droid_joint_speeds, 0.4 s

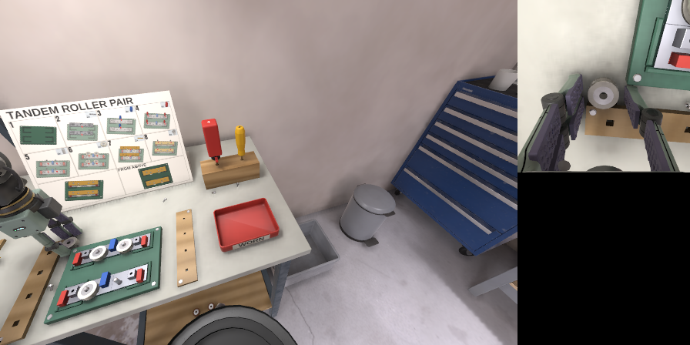R joints -90 97 82 93 -97 -98 80, 621 367 23, 0 0 -100, -99 -11 0, 45. Torso joints 600. Base. Head -18 43. Camera 235 -26 486, 70 -23 -68, -31 -95 0

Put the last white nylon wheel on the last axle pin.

[0.00, -0.01, 0.01, 0.00, 0.01, 0.00, 0.00, 0.80, 0.000, 0.000, 0.000, 0.000, 0.00, 0.00]
